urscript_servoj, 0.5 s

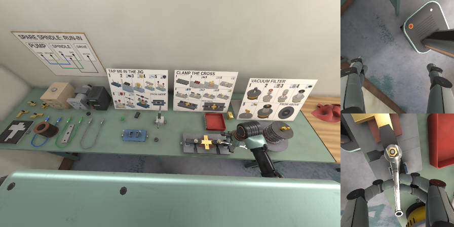R joints -15 28 119 22 -97 26, 352 -348 928, 7 -8 -99, 97 -24 9, 8, tips 0 -14 130, 12 11 131, -12 11 131. L joints -58 32 123 18 -62 69, 108 330 832, 0 0 -100, -64 -77 0, 126, tips 0 75 145, 12 -74 147, -12 -74 147. Torso joints 861. Base. Camera 120 2 1609, 54 2 -84, 3 -100 0
servoj([-0.2647, 0.4913, 2.0752, 0.3866, -1.7005, 0.4611]) # right
rq_move(240) # right
set_thumb([0.000, -0.014, 0.130]) # right
set_index([0.012, 0.011, 0.131]) # right
set_middle([-0.012, 0.011, 0.131]) # right
servoj([-1.0139, 0.5543, 2.1393, 0.3220, -1.0776, 1.2003]) # left
rq_move(0) # left
set_thumb([0.000, 0.075, 0.145]) # left
set_index([0.012, -0.074, 0.147]) # left
set_middle([-0.012, -0.074, 0.147]) # left
set_torso([0.861])
set_base([0.000, 0.000, 0.0000])

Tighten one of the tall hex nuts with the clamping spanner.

servoj([-0.2804, 0.4853, 2.0945, 0.3801, -1.7154, 0.5988]) # right
rq_move(255) # right
set_thumb([0.000, -0.004, 0.123]) # right
set_index([0.012, 0.002, 0.126]) # right
set_middle([-0.012, 0.001, 0.125]) # right
servoj([-1.0148, 0.5554, 2.1391, 0.3225, -1.0760, 1.2009]) # left
set_base([0.000, 0.000, 0.0002])
